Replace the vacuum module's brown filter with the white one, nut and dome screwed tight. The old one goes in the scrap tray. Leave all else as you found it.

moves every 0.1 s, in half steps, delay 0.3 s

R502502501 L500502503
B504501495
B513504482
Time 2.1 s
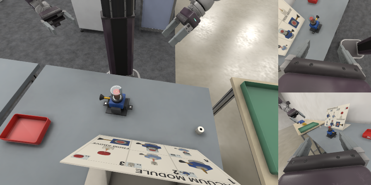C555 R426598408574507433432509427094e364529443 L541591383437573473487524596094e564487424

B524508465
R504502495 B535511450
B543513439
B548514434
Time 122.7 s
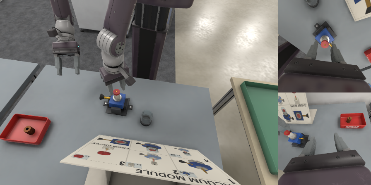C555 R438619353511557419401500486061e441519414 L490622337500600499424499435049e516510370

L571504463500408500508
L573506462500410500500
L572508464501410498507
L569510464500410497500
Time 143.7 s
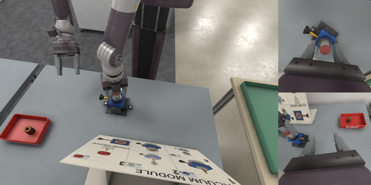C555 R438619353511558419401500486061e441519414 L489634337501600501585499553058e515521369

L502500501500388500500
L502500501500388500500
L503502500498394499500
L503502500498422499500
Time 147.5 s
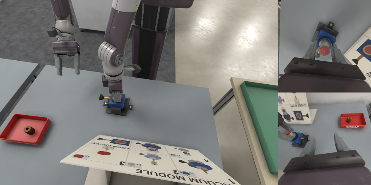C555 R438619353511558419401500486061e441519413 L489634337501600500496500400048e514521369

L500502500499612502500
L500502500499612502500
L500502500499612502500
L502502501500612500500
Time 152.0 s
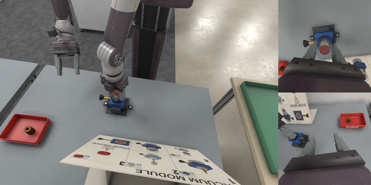C555 R438619353511558419401500486061e441519414 L489634337501600501584499446049e514521369

L503502500500596500500
L503502500500596500500
L503502500500596500500
L503502500500596500500
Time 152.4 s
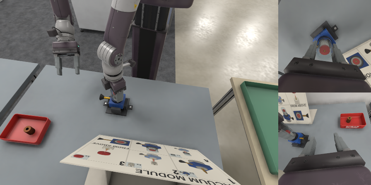C555 R438619353511557419401500486061e441519413 L489634337501600500530500405049e514521369

L503502500500596500500
L504502498500598500500
L503502497500596500500
L503502497500592500500
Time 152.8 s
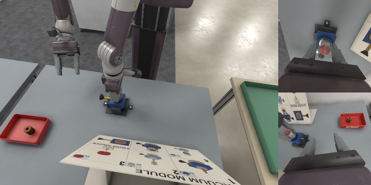C555 R438619353511557419401500486061e441519413 L488634338500600500460500408049e514521369

L503502497499570502500
L503502497499546502500
L501502498497528500500
hold
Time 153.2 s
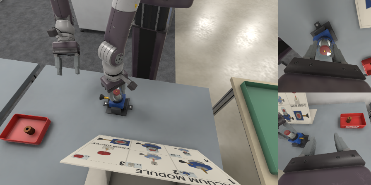C555 R438619353511557419401500486061e441519413 L489634338500600500415500448049e515521369

hold
hold
L501502498500504500522
hold
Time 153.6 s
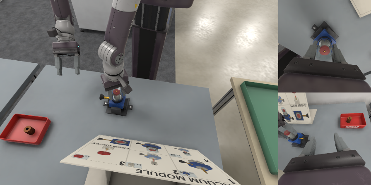C555 R438619353511558419401500486061e441519413 L489634338500600499409500458049e514521369

hold
L502500501499500502500
L502490501499500502503
L502474501
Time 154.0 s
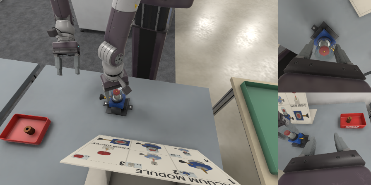C555 R438619353511558419401500486061e441519413 L489634337500600500409500459070e514521369

L503454503500500500508
L502434501
L502426501500500500506
L502426501
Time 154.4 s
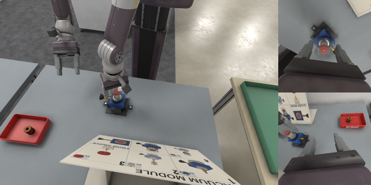C555 R438619353511558419401500486061e441519414 L489630337500600499409499459082e515516370

L502434501501500498504
L502444501
L502458501
L502468501
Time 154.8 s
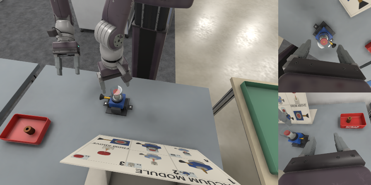C555 R438619353511557419401500486061e441519414 L488614337499600498409499459092e517503372

L503482503
L504492501
hold
hold
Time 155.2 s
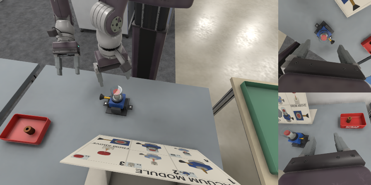C555 R438619353511558419401500486061e441519413 L488606337500600499409499459091e518497374

L502502501
hold
hold
hold
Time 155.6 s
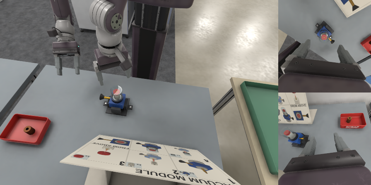C555 R438619353511558419401500486061e441519413 L489605337500600499409500459091e518497374

hold
hold
hold
hold
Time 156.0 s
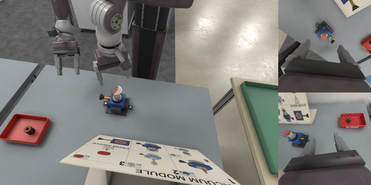C555 R438619353511558419401500486061e441519414 L489605337500600499409500459091e518497374

hold
hold
hold
hold
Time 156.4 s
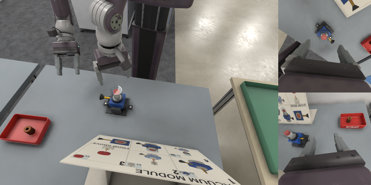C555 R438619353511558419401500486061e441519414 L489605337500600499409500459091e518497374

done
